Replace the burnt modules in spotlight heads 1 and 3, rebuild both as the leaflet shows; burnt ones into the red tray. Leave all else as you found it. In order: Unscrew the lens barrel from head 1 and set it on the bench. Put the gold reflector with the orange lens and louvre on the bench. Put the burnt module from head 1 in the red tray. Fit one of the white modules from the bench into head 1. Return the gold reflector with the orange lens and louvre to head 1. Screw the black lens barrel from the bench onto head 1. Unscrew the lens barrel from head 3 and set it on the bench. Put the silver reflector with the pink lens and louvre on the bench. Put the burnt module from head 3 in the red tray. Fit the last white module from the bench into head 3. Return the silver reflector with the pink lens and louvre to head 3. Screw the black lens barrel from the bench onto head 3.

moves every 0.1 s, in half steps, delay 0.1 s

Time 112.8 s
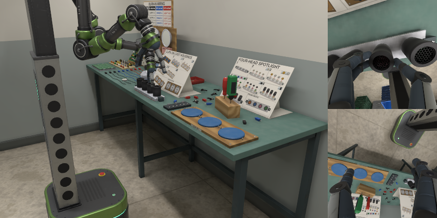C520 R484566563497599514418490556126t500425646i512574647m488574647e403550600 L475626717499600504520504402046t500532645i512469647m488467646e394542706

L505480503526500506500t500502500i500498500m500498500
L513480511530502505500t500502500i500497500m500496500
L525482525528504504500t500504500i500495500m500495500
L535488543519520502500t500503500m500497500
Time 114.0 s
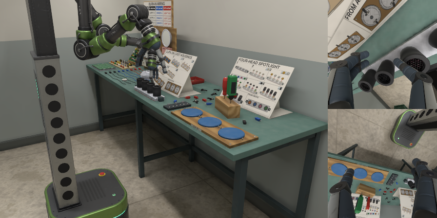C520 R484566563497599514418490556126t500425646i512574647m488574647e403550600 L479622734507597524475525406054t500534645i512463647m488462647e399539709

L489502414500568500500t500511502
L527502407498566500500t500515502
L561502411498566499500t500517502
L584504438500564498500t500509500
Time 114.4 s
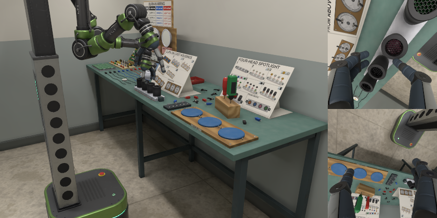C520 R483565564498599513418490556126t500425646i512574647m488574647e403550600 L472622724515597519439524425057t500537646i512463647m488462647e394542704

L589500466500564498500
L581498501500564498500t500499500
L562496528500564500500t500496500
L531496550500564500500t500493500
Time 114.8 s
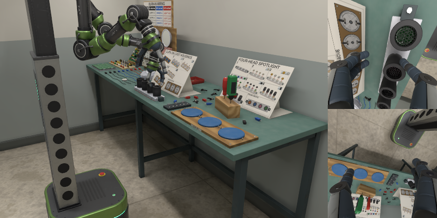C520 R485566563497599514418490557126t500425646i512574647m488574647e403550600 L487623715521597512416524451069t500548646i512463647m488462647e409534703

L499496562500566500500t500492500
L459498553500568502500t500496499
L433502531500568502500
L417502496500566502500t500504500
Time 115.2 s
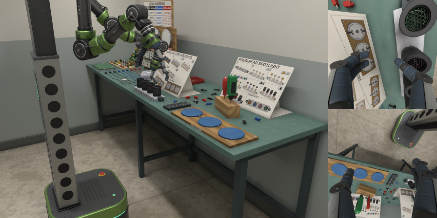C520 R484566563497599514418490556126t500425646i512574647m488574647e403550600 L491622723525597504405525483055t500535645i512463647m488462647e416529707

L413502465500566502500t500508501
L425502430500566502500t500512502
L446504404498564500500t500513501
L478508392498564500500t500508501
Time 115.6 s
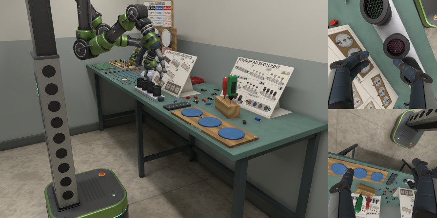C520 R484565564497599513418490556126t500425646i512574647m488574647e403550600 L481621724525597498404525514053t500533644i512463647m488462647e401538704

L514504404498562499500
L542500428498564500500t500497500
L559500453498564499500t500494500
L564498491500564498500t500492500
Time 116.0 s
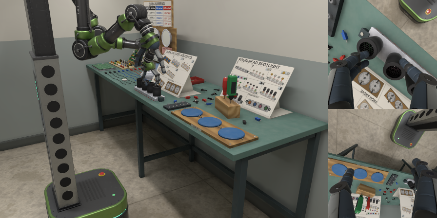C520 R483566563497599514418490557126t500425646i512574647m488574647e403550600 L477622708521597489415524547068t500548646i512463647m488462647e399540698

L558496527499566496500t500491500
L531498558500568498500t500497500
L492500570500568500500
L456502564504566501500t500503501
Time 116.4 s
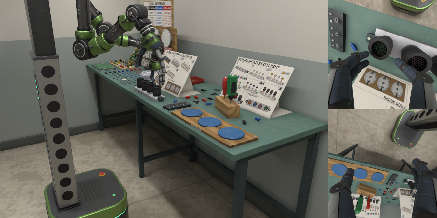C520 R484566563497599514418490557126t500425646i512574647m488574647e403550600 L488622706515597480439524576056t500535645i512463647m488462647e408535698

L430504550509562502500t500505501
L420508534518546506500t500507501
L424516518525526510500t500507500
L446520505529510509500
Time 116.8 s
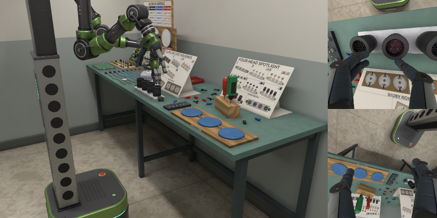C520 R484566563497599514418490557126t500425646i512574647m488574647e403550600 L481622716507598481469520593060t500539646i512463647m488462647e400540700

L473518500527502508500
L492514500t500499500
L498508500509498504500t500498500
hold
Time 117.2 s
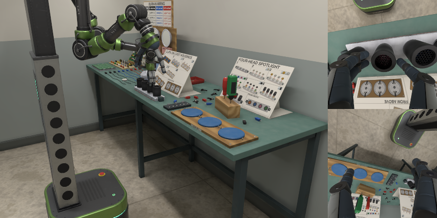C520 R483565563497599514418490556126t500425646i512574647m488574647e403550600 L474625717502600495472506596062t500541646i512463647m488462647e397541697

hold
L496498501t500499500
hold
hold
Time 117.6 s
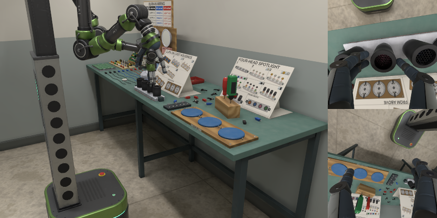C520 R484566563497599514418490556126t500425646i512574647m488574647e403550600 L475625717501600496472504596060t500540646i512463647m488462647e397541697

L498498500500494500500t500492500i500509500m500509500
L498500500500486500500t500498500i500502500m500502500
L498500500500466500500t500494499i500505499m500505499
L498500499500446500500t500489497i500506498m500506498
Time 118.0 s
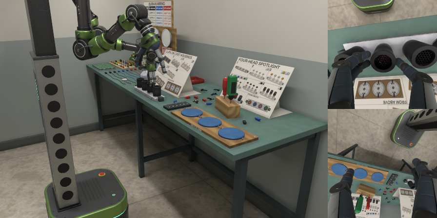C520 R484566563497599514418490556126t500425646i512574647m488574647e403550600 L475625717501600496469504595053t500537646i512467647m488467647e398541697

L498498499500414500500t500485497i500510498m500510498
L498498499500388500500t500486497
L499496496500370500500t500483496i500511498m500510498
L497496497500364500500
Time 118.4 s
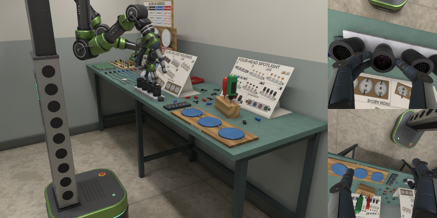C520 R484565563497599514418490556126t500425646i512574647m488574647e403550600 L475625717503600497435504576048t500535645i512469646m488470646e404537698

L499496496498362500500t500483497
L499496496498362500500
L499496496498360500500
L499496496498360500500
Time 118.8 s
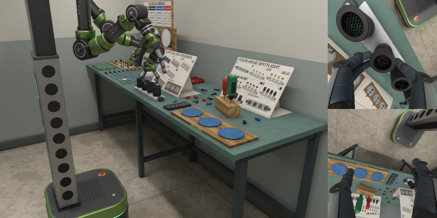C520 R484565563497599514418490556126t500425646i512574647m488574647e403550600 L475625718505600500401505511047t500534645i512470646m488470646e412532703

L499496496498360500500
L500496498498360500500
L499496496498360500500
L501496498498360499500
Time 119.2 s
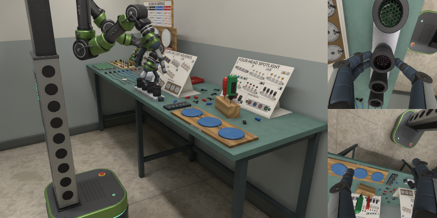C520 R484565563497599514418490556126t500425646i512574647m488574647e403550600 L474625718503600504421504439047t500534645i512469646m488469646e411532707

L501496498498360499500
L498498499498360499500
L496498499498360499500
L496498499500362498500
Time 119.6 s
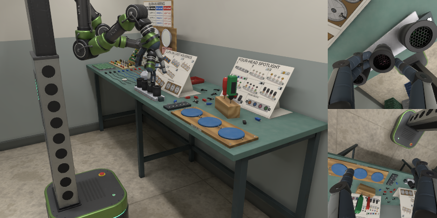C520 R484566563497599514418490557126t500425646i512574647m488574647e403550600 L475625717500600505477505403047t500533645i512468646m488469646e400539708

L496498499500362498500
L498498499500362498500
L498498499500362498500
L498498499500362498500
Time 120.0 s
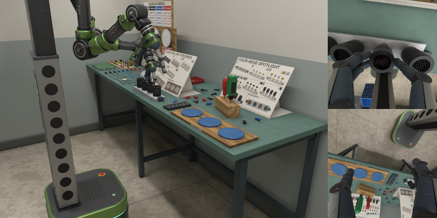C520 R484565563497599514418490557126t500425646i512574647m488574647e403550600 L475625717497600504551505414047t500533645i512468646m488469646e387545704

L498498499501368498500
L498498499501374498500
L500496498501404498500
L500492500501442498500
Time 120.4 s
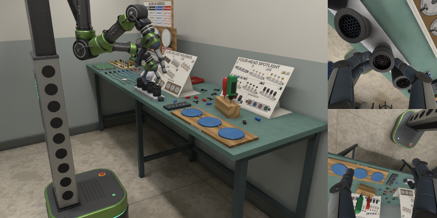C520 R484566563497599514418490556126t500425646i512574647m488574647e403550600 L475625717495600500598505481047t500533645i512468646m488469646e379547700

hold
hold
hold
hold
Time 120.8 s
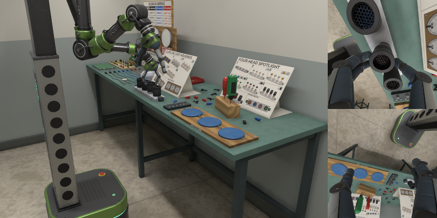C520 R484566563497599514418490556126t500425646i512574647m488574647e403550600 L475624717496600499600504506047t500533645i512468646m488469646e377548698

L498474499
L498450499
L498424499
L496410501
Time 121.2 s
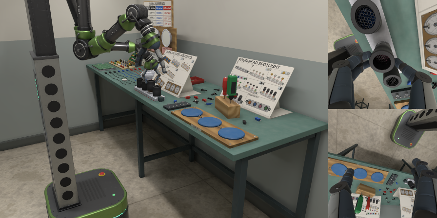C520 R484566563497599514418490556126t500425646i512574647m488574647e403550600 L475620717496600500600504506047t500533645i512468646m488469646e376548698

L496404501
L495404505
L492410527
L485424557500498500500
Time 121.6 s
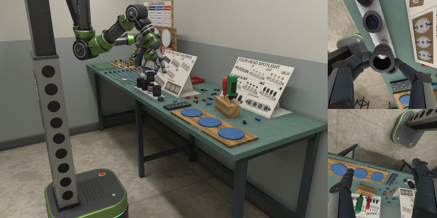C520 R484566563497599514418490556126t500425646i512574647m488574647e403550600 L475605717496600500600504506047t500533645i512468646m488469646e375548698

L479460592
L471496616500496500500
L466524632500496500500
L466534638500494500500t500486497i500513497m500512498
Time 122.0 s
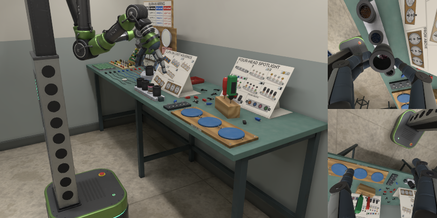C520 R484566563497599514418490556126t500425646i512574647m488574647e403550600 L472599731496600499600504507047t500533645i512468646m488469646e375548700

L466536638
L466536638502496500500
L464538638502496500500
L466538638502496500500
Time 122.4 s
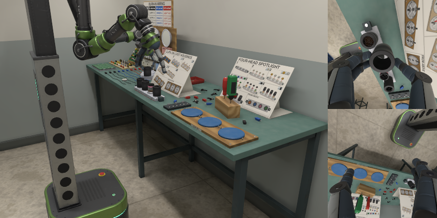C520 R484565563497599514418490556126t500425646i512574647m488574647e403550600 L467605751496600499599504510047t500533645i512468646m488469646e377547706

L466540632500494500500
L469542619
L477548584
L486552545502498500500
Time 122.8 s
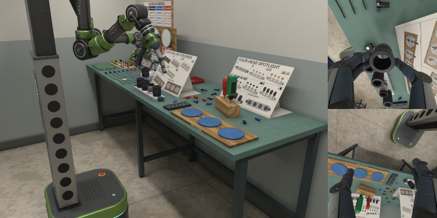C520 R484565563497599514418490556126t500425646i512574647m488574647e403550600 L461612774496600498599504512047t500533645i512468646m488469646e381544715

L493554514
L498550500
L498548499
L500546498
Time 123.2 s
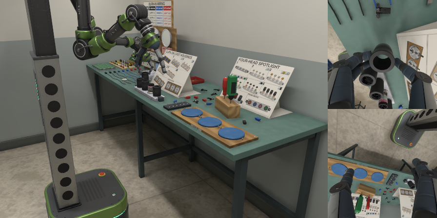C520 R484565563497599514418490556126t500425646i512574647m488574647e403550600 L460621778496600499599504513047t500533645i512468646m488469646e384543719

L500546500
L498544500
L498544499
L498538499
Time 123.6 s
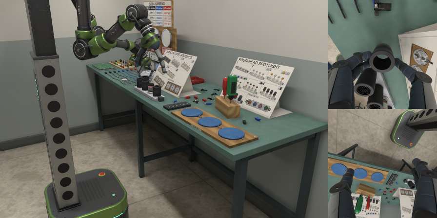C520 R484565563497599514418490556126t500425646i512574647m488574647e403550600 L461629778496600499599504513047t500533645i512468646m488469646e386541721

L498526499
hold
hold
hold
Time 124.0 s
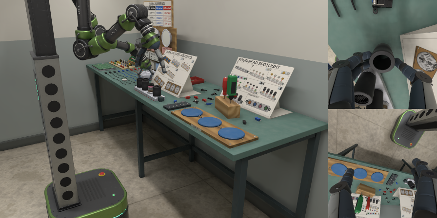C520 R484565563497599514418490556126t500425646i512574647m488574647e403550600 L461633778496600499599504513047t500533645i512469646m488469646e388540722

hold
L498502499t500493499i500506499m500506499
Lt500499500i500500501m500500501
Lt500501500i500498500m500498500
Lt500502500i500497500m500497500
Lt500503500i500497500m500496500
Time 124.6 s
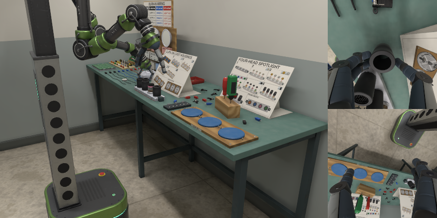C520 R484566563497599514418490556126t500425646i512574647m488574647e403550600 L461633778496600499599504513050t500535645i512467647m488468647e388540723

Lt500504500i500496500m500496500
hold
Lm500498500
Lm500498500
Li500499500
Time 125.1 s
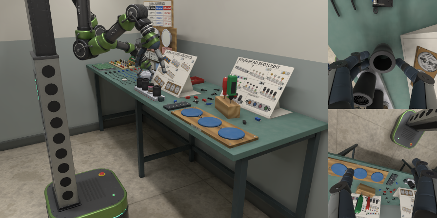C520 R484565563497599514418490556126t500425646i512574647m488574647e403550600 L460634778496600499599504513058t500539645i512463646m488464646e388540722

L500486500
L500464500
L498438500
L497420497
L499408488500502500500
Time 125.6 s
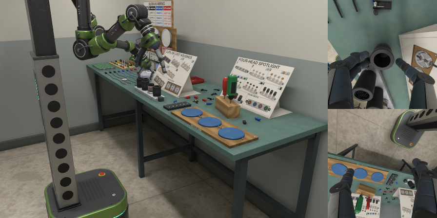C520 R484565563497599514418490556126t500425646i512574647m488574647e403550600 L461629778496600499599504513060t500539645i512462646m488462646e386541721

L505402470500504500500
L513414441500508500500
L521438407500514500500
L524464379500518498500
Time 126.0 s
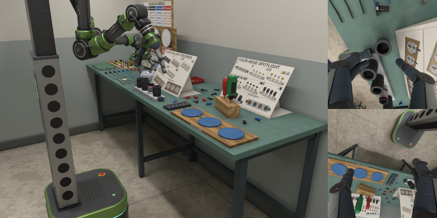C520 R484565563497599514418490557126t500425646i512574647m488574647e403550600 L462615774497600500599503511060t500539645i512462646m488462646e382544716

L529480363500520498500
L530486359500520498500
L530488359498520499500
L530488359498522499500
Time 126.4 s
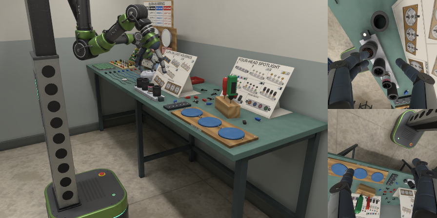C520 R484566563497599514418490557126t500425646i512574647m488574647e403550600 L465610757497600500600503502060t500539645i512462646m488462646e377547707

L530488361497522497500
L530496361499520496500
L530508367499520496500
L522532388500516498500
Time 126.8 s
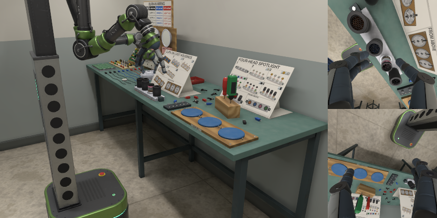C520 R484566563497599514418490556126t500425646i512574647m488574647e403550600 L471608735498600500600502491060t500539645i512462646m488462646e375548701

L515554426498512499500
L505568462
L501570487
L497568497
